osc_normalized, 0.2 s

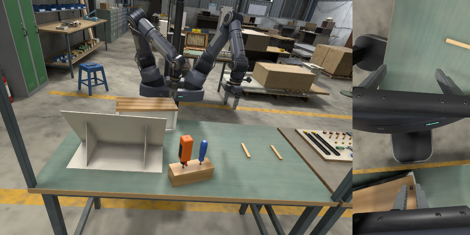R 334 -6 183, -21 -2 -98, 0 100 -2, 16. L 408 330 202, 0 0 -100, 98 19 0, 104. Base. Camera 1474 -74 682, -87 8 -49, 3 99 11

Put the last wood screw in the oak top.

[0.007, -0.011, 0.074, 0.000, 0.000, 0.000, 0.71, 0.000, 0.000, 0.000, 0.000, 0.000, 0.000, -0.89, 0.000, 0.000, 0.000]
